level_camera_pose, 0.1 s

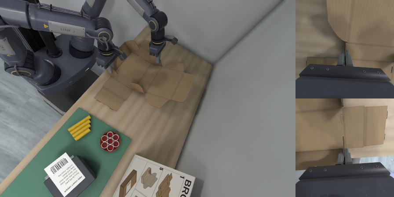R -41 616 430, 15 98 -9, -47 -1 -88, 2. L 214 612 542, 30 94 -15, -47 0 -88, 2. Base. Camera 1461, 22 88 42, 97 -24 0
R490654357515598491453499412002 L553653385530594485453500412002 B500500500

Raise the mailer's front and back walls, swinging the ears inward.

R492655356500600499453500412000 L552653386539590479452500412000
